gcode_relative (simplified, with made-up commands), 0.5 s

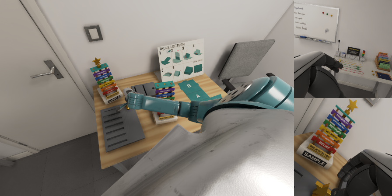R 501 -256 917, 24 -5 -97, 89 -38 24, 27, tips 15 26 124, 21 66 126, 4 68 125. L 382 485 1344, 75 14 -64, 15 -99 -4, 96, tips 15 12 123, 21 -106 124, 4 -106 125. Base. Head -42 51. Camera 91 -50 1479, 47 -42 -77, -67 -75 0

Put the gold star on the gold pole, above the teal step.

T1 G91 G1 X7.3 Y4.9 Z-17.8 A-0.4 B6.4 C0.7 S18.2
T1 M100 (thumb) -0.1 2.9 -0.4
T1 M100 (index) 0.5 -1.6 -1.1
T1 M100 (middle) 0.0 -1.7 -0.5
